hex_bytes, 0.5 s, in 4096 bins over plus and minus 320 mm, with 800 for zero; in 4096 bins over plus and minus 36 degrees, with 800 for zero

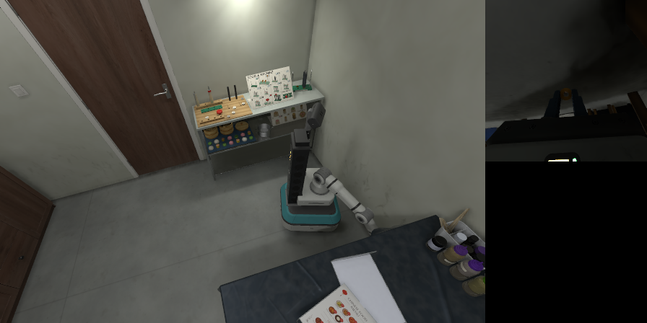R 835 1959 410, -16 70 -70, 95 -8 -29, 21. Base. Camera 2014, -8 74 67, 99 11 0

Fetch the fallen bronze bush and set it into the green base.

8277847B081681690BFF1800800800
